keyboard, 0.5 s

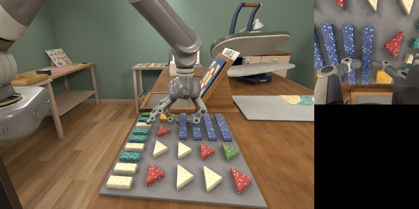R 85 311 610, -2 100 0, -99 -2 13, 24, tips 0 -25 158, 30 125 156, 0 23 160, -30 125 156. Base. Camera 340, -1 36 93, 100 4 0

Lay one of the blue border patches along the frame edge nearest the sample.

> d1 f6 w5 x2 thumb 0 3 0 middle 0 -3 0
